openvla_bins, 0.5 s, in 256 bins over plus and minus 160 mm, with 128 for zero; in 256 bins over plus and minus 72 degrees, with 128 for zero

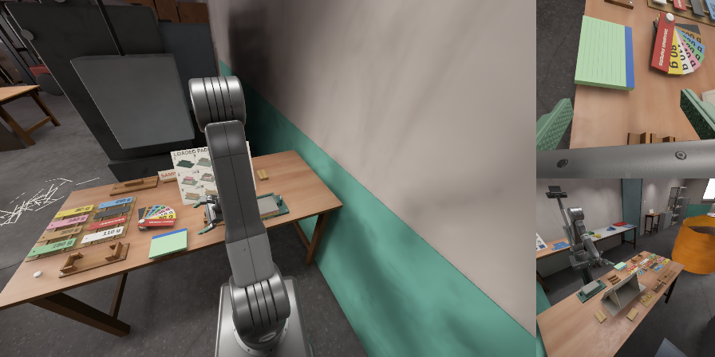R -298 173 765, -78 49 38, -33 -85 41, 110. Base. Camera 763, 0 -77 -64

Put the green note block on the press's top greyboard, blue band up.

43 172 128 98 139 119 255 128 128 128
